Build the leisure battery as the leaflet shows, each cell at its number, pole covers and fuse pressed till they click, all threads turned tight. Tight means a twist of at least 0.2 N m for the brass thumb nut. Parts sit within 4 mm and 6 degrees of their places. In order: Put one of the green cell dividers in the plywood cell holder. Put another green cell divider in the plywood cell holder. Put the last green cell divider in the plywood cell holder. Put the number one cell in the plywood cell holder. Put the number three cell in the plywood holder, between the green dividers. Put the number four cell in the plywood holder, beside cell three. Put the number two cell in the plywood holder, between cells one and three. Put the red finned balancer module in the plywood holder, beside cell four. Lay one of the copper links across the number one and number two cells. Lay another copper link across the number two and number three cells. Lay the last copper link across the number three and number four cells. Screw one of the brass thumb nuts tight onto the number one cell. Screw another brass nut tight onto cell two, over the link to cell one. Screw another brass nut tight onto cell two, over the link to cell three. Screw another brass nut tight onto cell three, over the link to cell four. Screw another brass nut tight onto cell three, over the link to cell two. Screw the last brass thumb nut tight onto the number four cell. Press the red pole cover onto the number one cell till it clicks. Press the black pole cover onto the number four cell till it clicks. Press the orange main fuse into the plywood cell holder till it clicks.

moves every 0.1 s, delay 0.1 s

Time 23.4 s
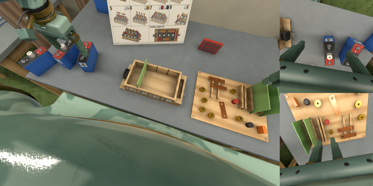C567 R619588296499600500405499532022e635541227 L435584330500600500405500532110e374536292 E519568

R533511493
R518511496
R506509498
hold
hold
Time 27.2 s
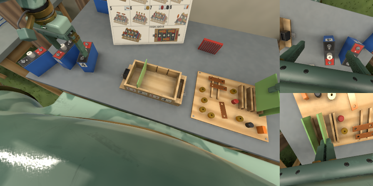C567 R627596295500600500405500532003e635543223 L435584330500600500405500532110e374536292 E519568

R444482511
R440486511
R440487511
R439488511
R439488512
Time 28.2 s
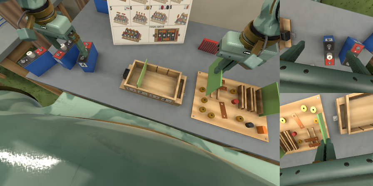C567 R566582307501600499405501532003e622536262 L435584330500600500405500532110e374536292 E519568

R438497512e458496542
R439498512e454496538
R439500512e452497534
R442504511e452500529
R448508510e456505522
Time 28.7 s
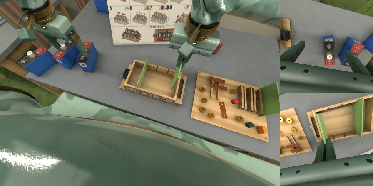C567 R533581313501600499405501532003e598533284 L435584330500600500405500532110e374536292 E519568

R465517507e469514513
R481526504
R493523502
R499515501
hold
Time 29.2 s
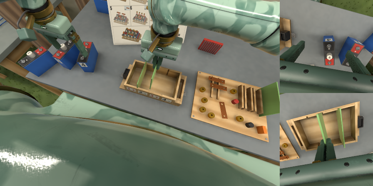C567 R517590316500600499405501532003e584539291 L435584330500600500405500532110e374536292 E519568

hold
hold
R500500500
hold
R500502499
R501504500
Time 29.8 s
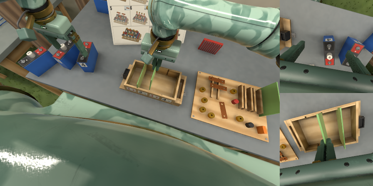C567 R517592317500600500405500532003e584541290 L435584330500600500405500532110e374536292 E519568

R501507500
R501508500
R500507500
R500506500
R500504499
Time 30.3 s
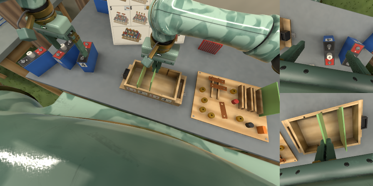C567 R517596317500600500405500532003e584543290 L435584330500600500405500532110e374536292 E519568

R500503499
hold
hold
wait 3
R501499499
hold
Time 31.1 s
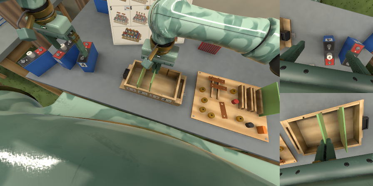C567 R517597317500600500405500532003e584544290 L435584330500600500405500532110e374536292 E519568

hold
R500499499500500500500
hold
R500500500
R500504500
R500508499
R500514499e500514497
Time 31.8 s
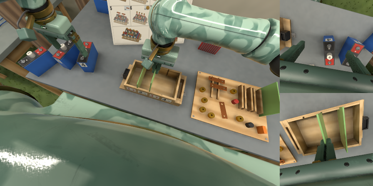C567 R517598317500600500405500532003e584545290 L435584330500600500405500532110e374536292 E519568

R501518500e499518496
R501519500
R500518499
R500513499
R500507499
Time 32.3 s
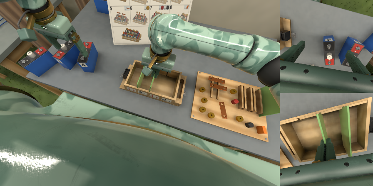C567 R517607317500600500405500532003e584553288 L435584330500600500405500532110e374536292 E519568

hold
hold
hold
R501501500500500500519
hold
hold
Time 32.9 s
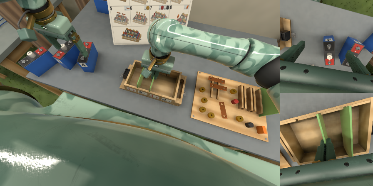C567 R517609317500600500405500532015e584554288 L435584330500600500405500532110e374536292 E519568

hold
R500496499
R500491499
R500483500
R501473499
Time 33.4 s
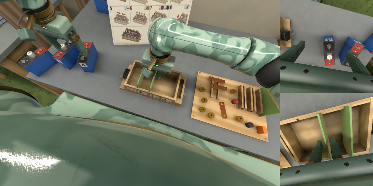C567 R517608316500600500405500532022e584553288 L435584330500600500405500532110e374536292 E519568

R510467497
R524467495e523478495
R539473492e536485486
R552483489e545490477
R559489487e548493470
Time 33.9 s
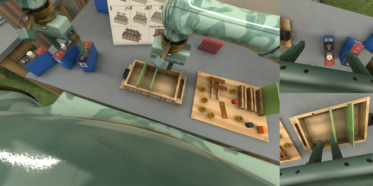C567 R527592314499600500405499532022e594542286 L435584330500600500405500532110e374536292 E519568

R561491487e549495464
R562492487e544497461
R562493487e541498457
R561495486e536499455
R562496486e532499453
